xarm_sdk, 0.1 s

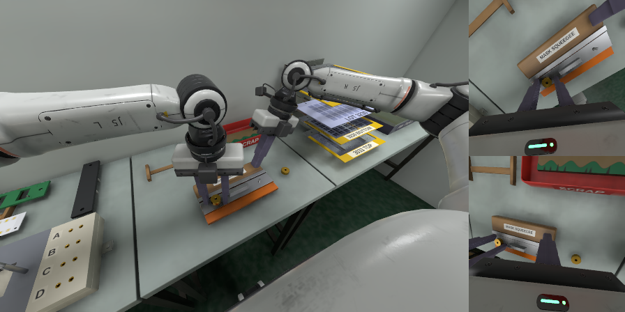R 423 -249 44, -1 32 -95, 4 -95 -32, 0. L 359 -87 46, 0 0 -100, -41 -91 0, 37. Base. Camera 143 -36 403, 65 -32 -69, -44 -90 0
right.set_servo_cartesian([423.2, -248.6, 44.5, -161.5, -0.1, 2.3])
right.set_gripper_position(0)
left.set_servo_cartesian([358.8, -86.9, 46.2, -179.9, -0.2, -24.5])
left.set_gripper_position(249)
base.move(0.0, 0.0, 0.0)

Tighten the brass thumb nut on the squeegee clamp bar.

right.set_servo_cartesian([423.3, -248.5, 39.9, -161.6, 0.0, 2.3])
right.set_gripper_position(1)
left.set_servo_cartesian([358.7, -87.0, 45.3, -179.8, 0.0, 4.9])
